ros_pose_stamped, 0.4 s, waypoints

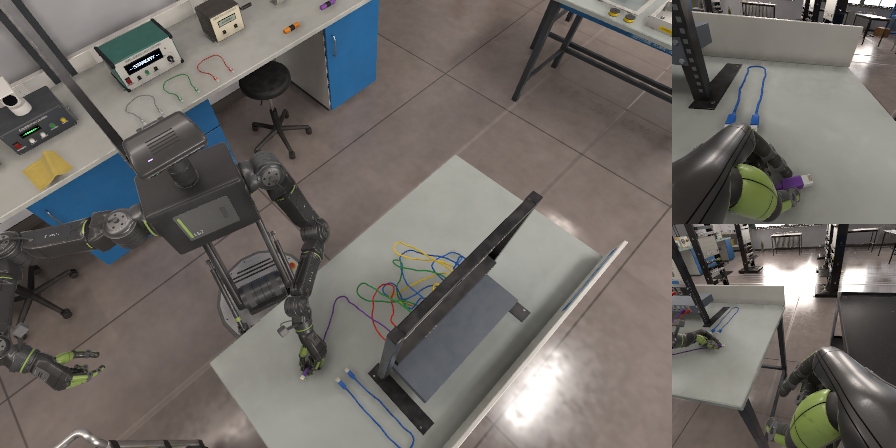R 330 -421 285, -12 62 -77, 98 18 -1, 15, tips 15 26 124, 15 67 125, 6 44 74, -10 40 66, -21 39 60. L 554 71 15, 36 -54 -76, -83 -56 0, 3, tips 15 -33 125, 16 -59 126, 7 -44 74, -10 -40 66, -21 -39 60. Base. Camera 807 139 1322, -47 17 -87, 44 90 -6
right_pose: {position: {x: 0.3295, y: -0.4205, z: 0.2854}, orientation: {x: -0.602, y: -0.723, z: -0.214, w: 0.263}}
right_gripper: {position: 0.0148}
right_thumb: {thumb_x: 0.0154, thumb_y: 0.0258, thumb_z: 0.1238}
right_index: {index_x: 0.0154, index_y: 0.0675, index_z: 0.1252}
right_middle: {middle_x: 0.0065, middle_y: 0.0437, middle_z: 0.0740}
right_ring: {ring_x: -0.0097, ring_y: 0.0400, ring_z: 0.0661}
right_little: {little_x: -0.0212, little_y: 0.0389, little_z: 0.0599}
left_pose: {position: {x: 0.5543, y: 0.0712, z: 0.0151}, orientation: {x: 0.828, y: -0.443, z: 0.304, w: 0.162}}
left_gripper: {position: 0.0034}
left_thumb: {thumb_x: 0.0151, thumb_y: -0.0331, thumb_z: 0.1252}
left_index: {index_x: 0.0159, index_y: -0.0590, index_z: 0.1265}
left_middle: {middle_x: 0.0066, middle_y: -0.0439, middle_z: 0.0745}
left_ring: {ring_x: -0.0099, ring_y: -0.0401, ring_z: 0.0659}
left_little: {little_x: -0.0210, little_y: -0.0394, little_z: 0.0596}
base: {forward: 0.0000, left: 0.0000, turn_left: 0.000}

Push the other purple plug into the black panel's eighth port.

right_pose: {position: {x: 0.3297, y: -0.4206, z: 0.2853}, orientation: {x: -0.602, y: -0.723, z: -0.214, w: 0.263}}
right_gripper: {position: 0.0147}
right_thumb: {thumb_x: 0.0152, thumb_y: 0.0258, thumb_z: 0.1238}
right_index: {index_x: 0.0153, index_y: 0.0672, index_z: 0.1251}
right_middle: {middle_x: 0.0064, middle_y: 0.0437, middle_z: 0.0737}
right_ring: {ring_x: -0.0097, ring_y: 0.0401, ring_z: 0.0663}
right_little: {little_x: -0.0204, little_y: 0.0393, little_z: 0.0595}
left_pose: {position: {x: 0.5538, y: 0.0704, z: 0.0121}, orientation: {x: 0.828, y: -0.443, z: 0.304, w: 0.162}}
left_gripper: {position: 0.0000}
left_thumb: {thumb_x: 0.0160, thumb_y: -0.0430, thumb_z: 0.1218}
left_index: {index_x: 0.0177, index_y: -0.0483, index_z: 0.1230}
left_middle: {middle_x: 0.0066, middle_y: -0.0440, middle_z: 0.0702}
left_ring: {ring_x: -0.0098, ring_y: -0.0401, ring_z: 0.0621}
left_little: {little_x: -0.0210, little_y: -0.0394, little_z: 0.0562}
base: {forward: 0.0000, left: 0.0001, turn_left: 0.000}
